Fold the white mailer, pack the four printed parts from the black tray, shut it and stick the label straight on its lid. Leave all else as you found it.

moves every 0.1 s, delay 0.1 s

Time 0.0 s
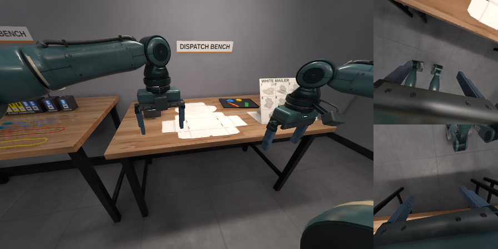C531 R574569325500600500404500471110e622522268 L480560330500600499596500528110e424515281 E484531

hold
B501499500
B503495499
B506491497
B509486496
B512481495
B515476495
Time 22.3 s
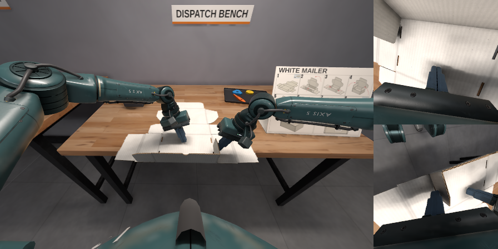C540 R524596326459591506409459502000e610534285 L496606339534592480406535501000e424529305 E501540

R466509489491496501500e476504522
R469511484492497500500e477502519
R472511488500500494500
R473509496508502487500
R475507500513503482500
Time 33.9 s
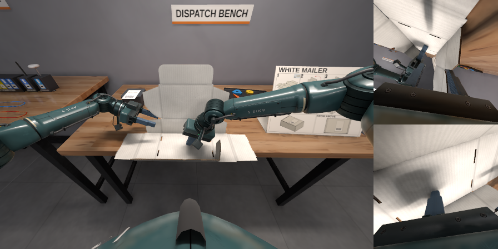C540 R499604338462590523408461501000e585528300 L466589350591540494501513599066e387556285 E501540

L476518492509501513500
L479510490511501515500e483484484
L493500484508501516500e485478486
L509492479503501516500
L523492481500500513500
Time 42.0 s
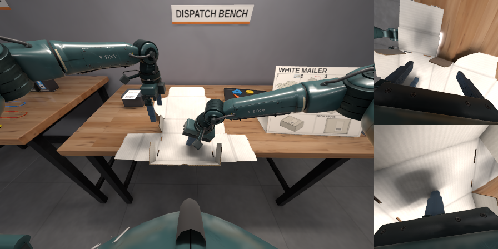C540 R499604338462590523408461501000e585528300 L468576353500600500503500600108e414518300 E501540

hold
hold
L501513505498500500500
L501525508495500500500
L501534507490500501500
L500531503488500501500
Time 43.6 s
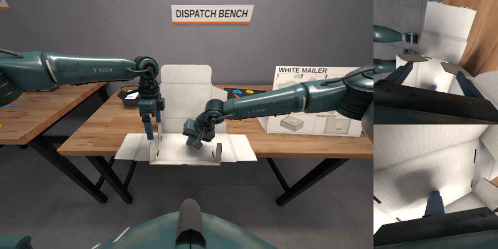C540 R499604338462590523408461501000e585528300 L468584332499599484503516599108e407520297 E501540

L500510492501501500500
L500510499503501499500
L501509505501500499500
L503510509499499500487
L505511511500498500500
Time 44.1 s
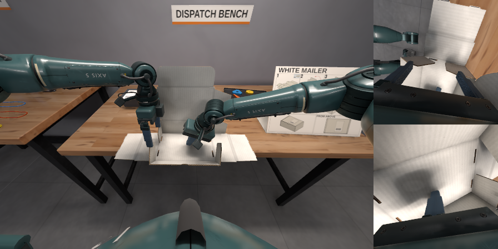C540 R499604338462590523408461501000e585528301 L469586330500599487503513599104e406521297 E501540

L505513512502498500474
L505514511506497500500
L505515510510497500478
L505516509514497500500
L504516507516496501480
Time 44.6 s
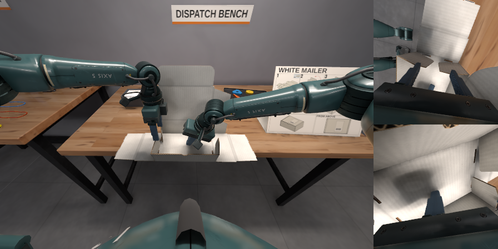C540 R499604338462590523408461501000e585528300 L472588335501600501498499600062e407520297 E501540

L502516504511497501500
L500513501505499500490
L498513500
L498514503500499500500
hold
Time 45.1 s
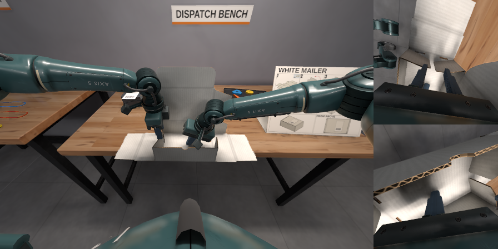C540 R499604338462590523408461501000e585528301 L473589335500599512495488599041e406519297 E501540

hold
hold
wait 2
R503493503499500502500 L498515504
R507471505499500506500 L498517504
R511453507500500508500
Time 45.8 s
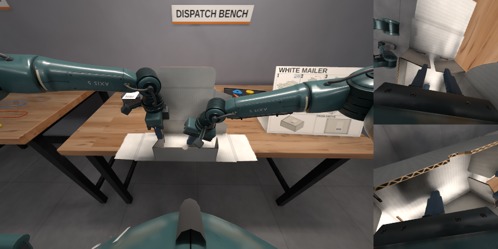C540 R500598339459588523410457501000e589527298 L473589335501599511495489599041e406519296 E501540

R515451505499500509500
R528465504499500509500
R542481503500500510500e544507470
R550495502500501510500
R552500502501501510500
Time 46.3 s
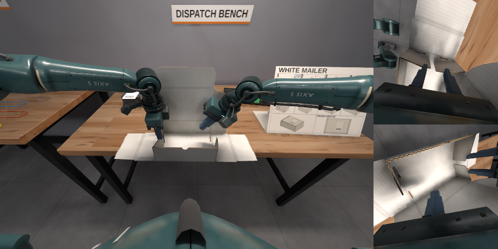C540 R520582340443579524419441502000e609529285 L473590335500599512495488599041e406519296 E501540

R552502502501501509500
R552502503500500509500
R552503505500500509500
R549506510501501509500
R537514523501501506500e505511492
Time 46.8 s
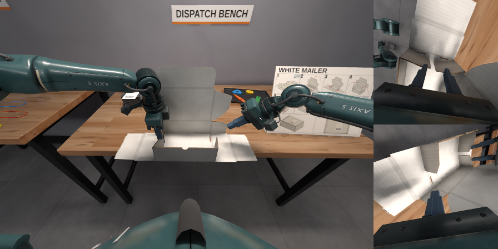C540 R547583343431568527430428501000e624540266 L473590335500599512495488599041e406519296 E501540

R522523537500500503500
R507528545
R497529543
R481526529
R469522511
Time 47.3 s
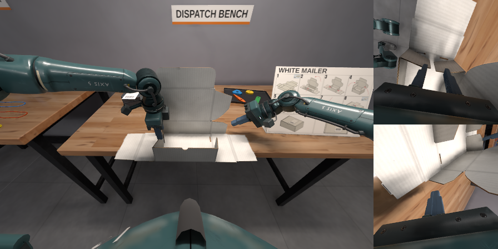C540 R547596361430566526431427501000e616546279 L473590335500599512495488599041e406519296 E501540

R471515489e497499504
R480510472
R486506464
R483504462
R476502467
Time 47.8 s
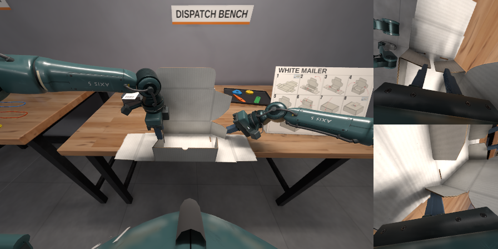C540 R537599347431567527431428501000e619545275 L473590335500599512495489599040e406519296 E501540

R468502474e499491503
R462502486e488490516
R459502497e481490524
R460502511e475492529
R463502520
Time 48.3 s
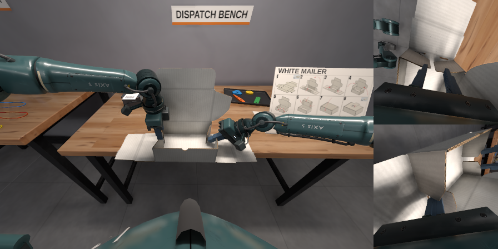C540 R516600342430567527431427501000e613541283 L473590335500599512495488599040e406519297 E501540

R472501524
R481501521
R491501514
R497499505 L498517503500499501504
R501483494 L498516503499500501500
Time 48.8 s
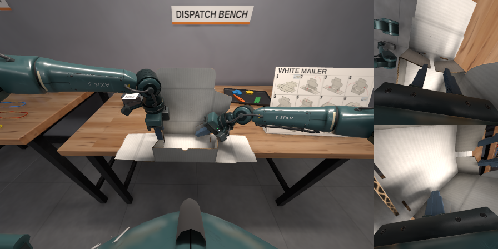C540 R509599348430567526431427501000e604541290 L473590335500599512495488599043e406519296 E501540

R504465485 L498516503498500501507
R509456481 L497516502497500500500
R516459482499500499500e520477477 L496516500496500501506
R528471484496501498500 L496515500495500501500
R540485483493501498500 L496516500495500501500
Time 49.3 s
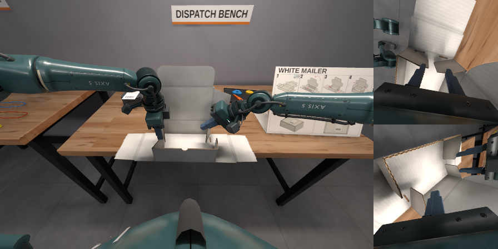C540 R519579338432568525430429504000e613530281 L473589335501599510496490599050e407519296 E501540

R547497483491501498500
R549503484490501497500 L496516500496500502500
R550507484489501497500
R551507484489502497500e517506470
R550507484489502497500e515503470
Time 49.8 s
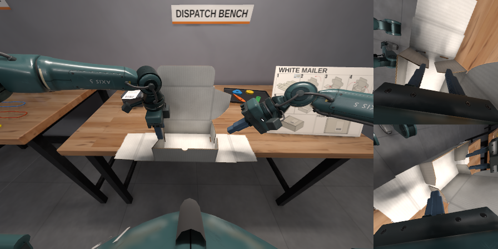C540 R545580329435575515427434518000e625534264 L473589335501600509496491600050e407520297 E501540

R550508485489501497500
R549514486490501495500
R547521487491501493500
R542531488492501491500
R537537491493501489500
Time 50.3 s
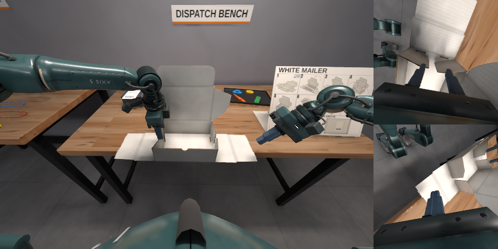C540 R567588322443582505422444528000e630538252 L473589335501600509496491600050e407520297 E501540

R529535493494501490500
R521527496496501492500
R511516498
R504506500499500498500
hold
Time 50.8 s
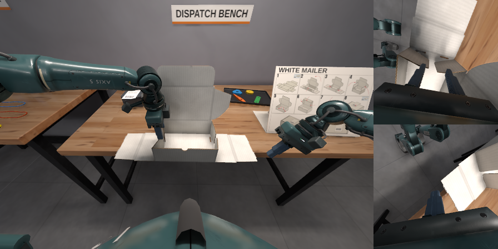C540 R577600320452588501417455532000e631539251 L473589335501600509496491600050e407520297 E501540

hold
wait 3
R498500502
hold
hold
hold
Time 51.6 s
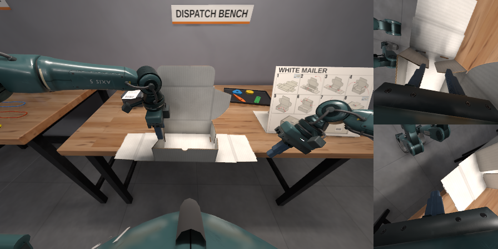C540 R576599320453588501417455532000e630539251 L473589335501600509496491600050e407520297 E501540

R491514501
R482527501500500501500e497502510
R478533500e495503515
R479527501500500502500e496504513
R482502501502497505500e498502505
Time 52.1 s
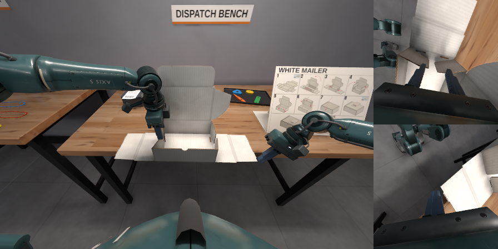C540 R567611320450587500418453532000e629541257 L473589335501600509496491600050e407520297 E501540

R484473502504494509500e502496494
R485456502506492508500 L495516501498500501500
R480454503507490505500
R477457503507490502500
R474459503506490502500
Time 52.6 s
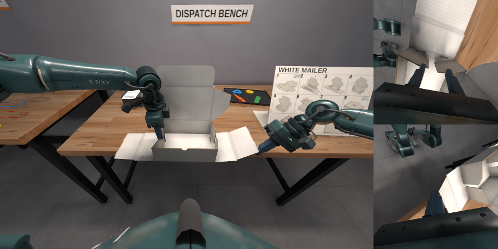C540 R560592320443582502419443515000e629538255 L473589335502600509496491599050e406520297 E501540

R470462502506491502500
R466467502505492502510
R466475502503495502507e492488516
R468484502501498503514e491488516 L496516502
R471492503500500503500
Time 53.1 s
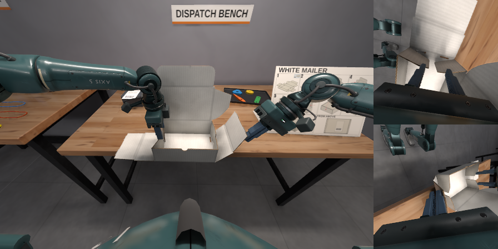C540 R542576320439579501421439501004e625532263 L473589335501600509496491600050e407520297 E501540

R473497503500500502528
R475501503500500502500
R476505503500500502540
R477509503500500500540
R477513503499500498540
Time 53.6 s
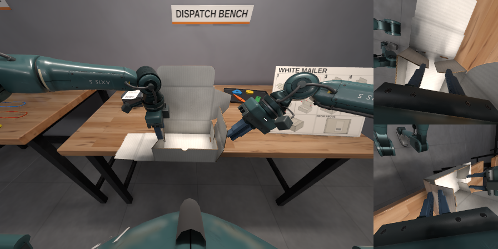C540 R531577321437578501422437501022e621531270 L473589335501600509496491599050e407520297 E501540

R477516503499500495540
R477517503500501493540e481489522
R478517503500501489534
R481514502500500486500
R489510502500500490500
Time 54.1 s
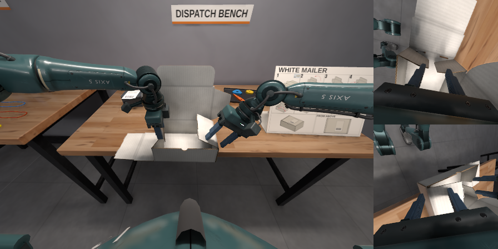C540 R519585321452588501412452502071e610525282 L473589335501600509496491599050e407520297 E501540

hold
R499502502
hold
hold
R499504502499499492500 L496514500
R498506502498499485500 L496513500
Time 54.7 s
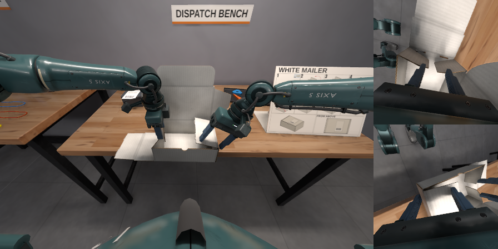C540 R519585321453588501412453502073e607523285 L473589336501600509496491599050e406520297 E501540

R498508502498500481500 L496512500
R499509501498500481496
R500511501496500481500
R501514501495500482495e464489517
R503516501494499483500
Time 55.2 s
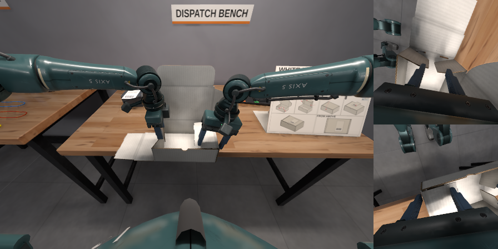C540 R518589321484599496401484503066e590515293 L473589335501600509496491600050e407519296 E501540

R506518501493499483495
R508521501491500485500
R509520500491500489491
R509515500493500494500
R509509500495500498485
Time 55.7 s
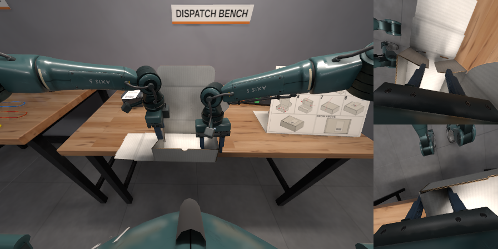C540 R522599321509598482400510502050e579518299 L473589335501600509496491600050e407519296 E501540

R507505500496501501500
R506502501496501502473
R505501501
R506501501497500500478
R506502500
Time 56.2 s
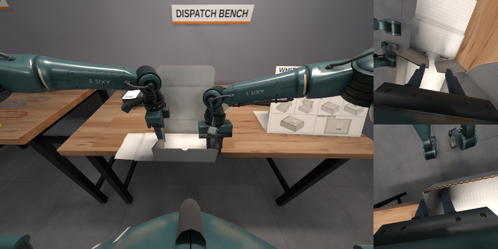C540 R524600321505597477400506502020e583520299 L473589335501600509496491600050e407520296 E501540

hold
hold
hold
R501505498492500498500 L496513501498500501497
R501507497486501499500
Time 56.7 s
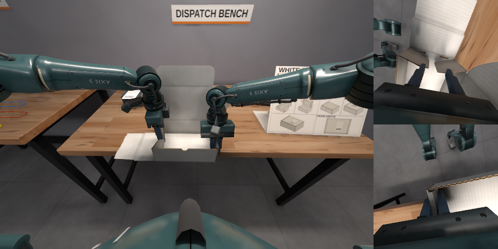C540 R525600321503596473400503503012e583522299 L473589336501600509496491600047e407520297 E501540

R502509495481500500500
R502512495481500500500
R502517496487500500500
R502522497493500499500
R503521497e493508504 L498512501
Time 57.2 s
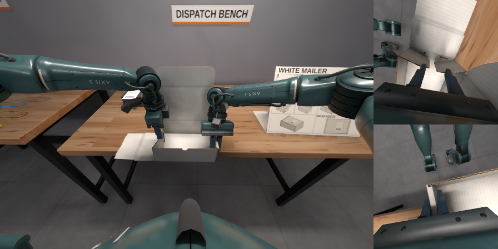C540 R525601321498590457400499502010e582529302 L473589336501600509496491600046e407520297 E501540

R503520497 L498512501
hold
hold
hold
R502508498498500499508 L498492501497500501514
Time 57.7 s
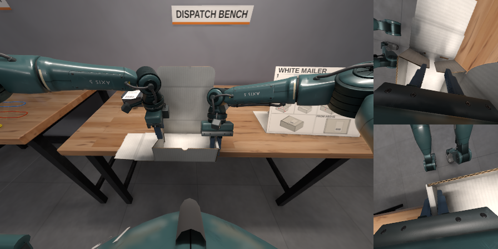C540 R525602321499591458400500502010e582527302 L473589336501600509496491600046e407520297 E501540

R502500499502500499500 L495476500498502501500e498487494
R502499501508500499500 L481476496501511498497e477491483
R501500503514500500500 L466487491504521494475e456503473
R500502506518500500500 L457497489505526492500
R500503507519500499500 L457499489506528492478
